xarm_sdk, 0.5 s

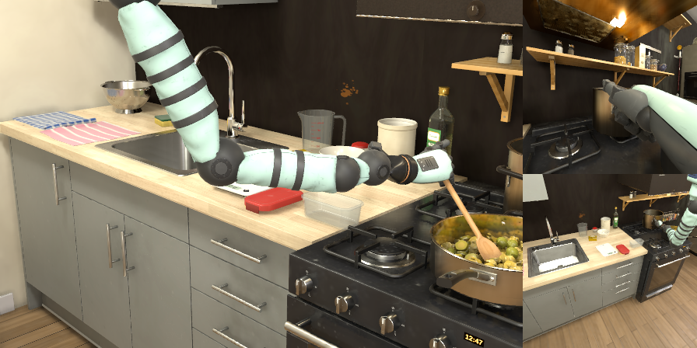R 681 29 1077, 60 50 -62, 80 -30 52, 0, tips 65 95 79, 22 46 56, 5 45 54, -12 43 51, -28 43 52. Base. Camera -106 -1257 1530, 25 92 -30, 96 -27 0
arm.set_servo_cartesian([681.1, 28.9, 1077.0, 140.2, -35.6, 95.3])
arm.set_gripper_position(0)
arm.move_thumb(64.8, 95.1, 79.4)
arm.move_index(22.3, 46.4, 56.1)
arm.move_middle(5.0, 44.7, 54.0)
arm.move_ring(-11.9, 42.8, 51.4)
arm.move_little(-28.4, 43.4, 52.4)
base.move(0.0, 0.0, 0.0)

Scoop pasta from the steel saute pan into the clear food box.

arm.set_servo_cartesian([683.7, 14.2, 1038.0, 139.5, -27.4, 95.6])
arm.move_thumb(64.6, 95.3, 79.4)
arm.move_index(22.3, 47.4, 55.6)
arm.move_middle(5.0, 45.7, 52.7)
arm.move_ring(-11.9, 43.6, 49.0)
arm.move_little(-28.3, 44.1, 51.2)
base.move(-0.1, 0.2, 0.0)
